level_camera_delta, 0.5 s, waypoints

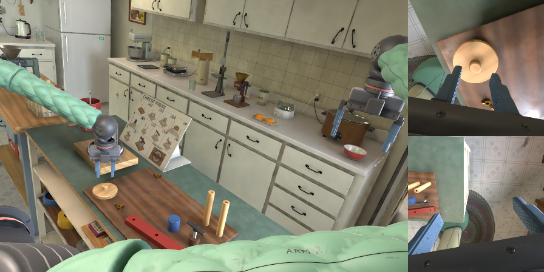R 436 235 639, 0 100 0, 88 0 -48, 110. L -305 650 950, 0 100 0, 97 0 26, 44. Base. Camera 749, 6 41 91, 99 -15 0

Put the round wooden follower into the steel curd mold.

R499499500 L503518492500500500500 B500500500
